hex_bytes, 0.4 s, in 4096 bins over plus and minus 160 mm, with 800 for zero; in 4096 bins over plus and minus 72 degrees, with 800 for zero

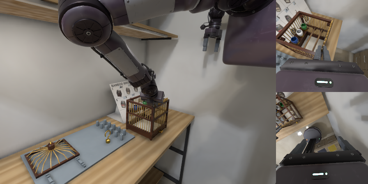R 461 -41 908, 0 100 0, 86 0 51, 110. L 104 261 709, 28 66 70, 93 1 -38, 7. Base. Camera 487, 1 27 96, 100 -4 0

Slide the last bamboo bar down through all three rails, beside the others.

805802802800800800000800800800800800800D68800800800
